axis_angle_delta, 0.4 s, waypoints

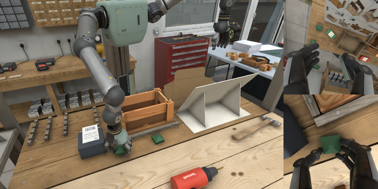R 606 -395 891, -9 7 -99, 54 84 1, 45, tips 0 -29 144, 23 32 147, 0 33 147, -23 19 145. L 542 383 1230, 0 0 -100, 0 -100 0, 64, tips 0 42 145, 23 -40 147, 0 -40 147, -23 -40 147. Base. Camera 1097 -586 1498, -71 48 -51, 58 81 -4

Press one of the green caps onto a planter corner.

right position: 0.9 1.3 6.9; rotation: 0.00 0.00 1.00 5.6; gripper: 3.0; thumb: 0.0 1.2 -0.3; index: 0.0 -1.0 -0.2; middle: 0.0 -1.1 -0.2; ring: 0.0 0.1 0.1
left position: 0.0 0.0 0.0; thumb: 0.0 0.0 0.0; index: 0.0 0.0 0.0; middle: 0.0 0.0 0.0; ring: 0.0 0.0 0.0
base: 0.0 0.0 0.0
